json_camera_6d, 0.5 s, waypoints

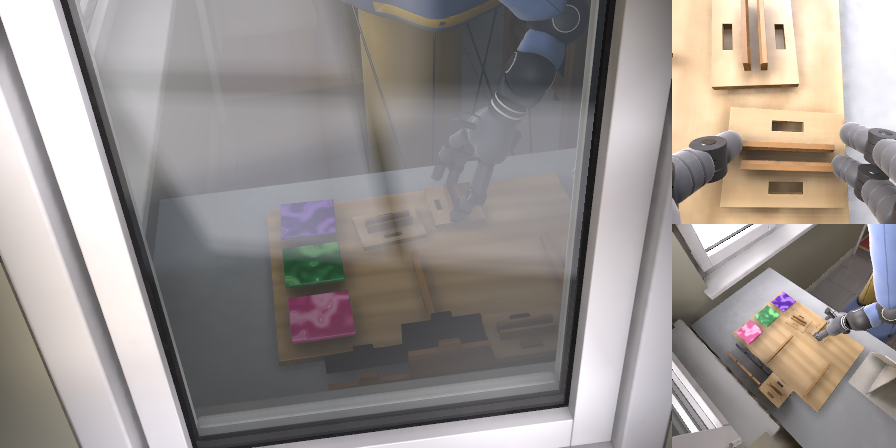R 206 -55 1531, -39 71 59, -9 -67 74, 79, tips 0 -47 177, 15 56 178, -15 53 178. Base. Camera 957, -9 -79 -61
{"arm": {"position": [0.206, -0.055, 1.531], "rotation": [-0.917, -0.231, -0.325, -0.093, -0.669, 0.738], "gripper": 0.079, "thumb": [0.000, -0.047, 0.177], "index": [0.015, 0.056, 0.178], "middle": [-0.015, 0.053, 0.178]}, "base": [0.000, 0.000, 0.000]}

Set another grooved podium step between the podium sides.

{"arm": {"position": [0.203, -0.081, 1.507], "rotation": [-0.916, -0.225, -0.332, -0.102, -0.670, 0.736], "gripper": 0.064, "thumb": [0.000, -0.037, 0.176], "index": [0.015, 0.057, 0.178], "middle": [-0.015, 0.043, 0.178]}, "base": [0.000, 0.000, 0.000]}
